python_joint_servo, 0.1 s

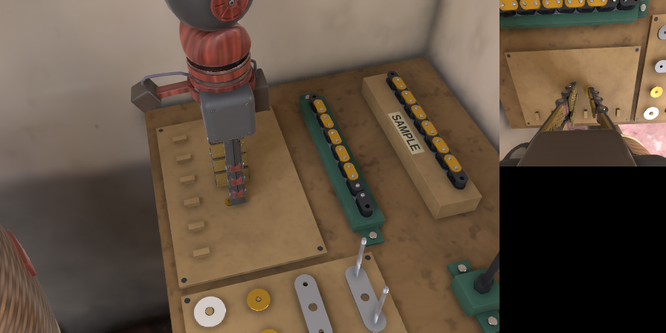R joints 9 17 45 103 -1 15 17, 457 -71 788, 0 0 -100, -43 -90 1, 23. Torso joints 245. Base. Camera 249 -407 1281, 37 53 -76, 78 -62 -6
arm.servo_j([0.164, 0.304, 0.789, 1.791, -0.016, 0.258, 0.300])
arm.gripper.move(0.023)
torso.move(0.245)
base.move(0.000, 0.000, 0.000)

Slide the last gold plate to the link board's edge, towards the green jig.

arm.servo_j([0.170, 0.318, 0.785, 1.774, -0.002, 0.259, 0.279])
